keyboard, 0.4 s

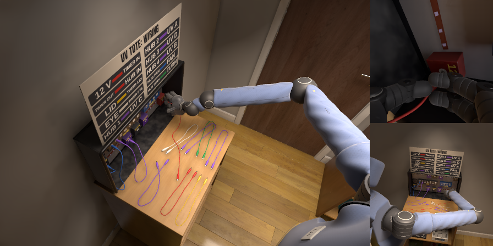R -29 1052 953, -49 58 65, -24 -81 54, 0, tips 0 -10 159, 15 5 159, -15 7 160. Base. Camera 1132, 5 79 61, 100 -7 0

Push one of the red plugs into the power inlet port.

> a4 r7 s4 k1 j10 thumb 0 2 -1 index 0 -2 0 middle 0 -1 -1
